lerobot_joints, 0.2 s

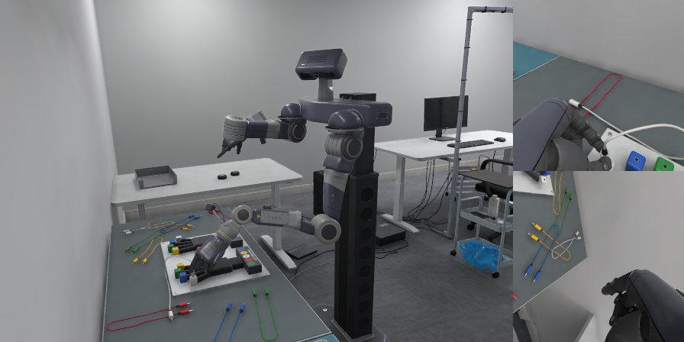R joints -10 99 80 136 -52 -101 -153, 320 -447 1074, 20 -61 -77, 95 31 0, 72, tips 15 -12 123, 15 106 124, 6 43 74, -10 40 66, -21 39 60. L joints 10 20 -23 82 -16 -55 79, 626 171 833, 46 -36 -82, -65 -76 -3, 0, tips 15 -38 123, 16 -59 126, 7 -45 63, -10 -43 56, -22 -42 51. Torso joints 582. Base. Camera 785 1309 1451, -32 -91 -25, -94 34 -4
{"right_j1.pos": -10.2, "right_j2.pos": 99.0, "right_j3.pos": 80.0, "right_j4.pos": 136.2, "right_j5.pos": -52.0, "right_j6.pos": -101.5, "right_j7.pos": -152.9, "right_grip.pos": 75, "right_thumb_x.pos": 15.1, "right_thumb_y.pos": -12.3, "right_thumb_z.pos": 123.0, "right_index_x.pos": 15.5, "right_index_y.pos": 105.5, "right_index_z.pos": 123.8, "right_middle_x.pos": 5.9, "right_middle_y.pos": 43.4, "right_middle_z.pos": 74.0, "right_ring_x.pos": -10.1, "right_ring_y.pos": 40.2, "right_ring_z.pos": 66.4, "right_little_x.pos": -21.4, "right_little_y.pos": 39.1, "right_little_z.pos": 60.0, "left_j1.pos": 10.3, "left_j2.pos": 20.4, "left_j3.pos": -22.9, "left_j4.pos": 82.0, "left_j5.pos": -16.2, "left_j6.pos": -55.5, "left_j7.pos": 79.5, "left_grip.pos": 0, "left_thumb_x.pos": 15.2, "left_thumb_y.pos": -38.2, "left_thumb_z.pos": 123.4, "left_index_x.pos": 15.8, "left_index_y.pos": -59.2, "left_index_z.pos": 125.6, "left_middle_x.pos": 6.8, "left_middle_y.pos": -44.9, "left_middle_z.pos": 63.1, "left_ring_x.pos": -10.3, "left_ring_y.pos": -43.2, "left_ring_z.pos": 56.1, "left_little_x.pos": -22.3, "left_little_y.pos": -41.6, "left_little_z.pos": 51.1, "t1.pos": 582.1, "forward.pos": 0.0, "left.pos": 0.0, "turn_left.pos": 0.0}

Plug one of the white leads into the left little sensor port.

{"right_j1.pos": -10.3, "right_j2.pos": 99.0, "right_j3.pos": 79.9, "right_j4.pos": 136.2, "right_j5.pos": -52.1, "right_j6.pos": -101.4, "right_j7.pos": -152.8, "right_grip.pos": 75, "right_thumb_x.pos": 14.9, "right_thumb_y.pos": -12.0, "right_thumb_z.pos": 123.1, "right_index_x.pos": 15.7, "right_index_y.pos": 105.6, "right_index_z.pos": 124.2, "right_middle_x.pos": 5.9, "right_middle_y.pos": 43.4, "right_middle_z.pos": 73.9, "right_ring_x.pos": -10.1, "right_ring_y.pos": 40.4, "right_ring_z.pos": 66.3, "right_little_x.pos": -21.1, "right_little_y.pos": 38.3, "right_little_z.pos": 60.4, "left_j1.pos": 10.2, "left_j2.pos": 20.4, "left_j3.pos": -22.9, "left_j4.pos": 82.0, "left_j5.pos": -16.3, "left_j6.pos": -55.3, "left_j7.pos": 79.6, "left_grip.pos": 0, "left_thumb_x.pos": 16.2, "left_thumb_y.pos": -56.2, "left_thumb_z.pos": 115.9, "left_index_x.pos": 18.9, "left_index_y.pos": -40.2, "left_index_z.pos": 118.1, "left_middle_x.pos": 6.8, "left_middle_y.pos": -45.0, "left_middle_z.pos": 63.0, "left_ring_x.pos": -10.5, "left_ring_y.pos": -42.8, "left_ring_z.pos": 56.4, "left_little_x.pos": -21.4, "left_little_y.pos": -41.5, "left_little_z.pos": 51.2, "t1.pos": 581.9, "forward.pos": 0.0, "left.pos": -0.1, "turn_left.pos": 0.0}
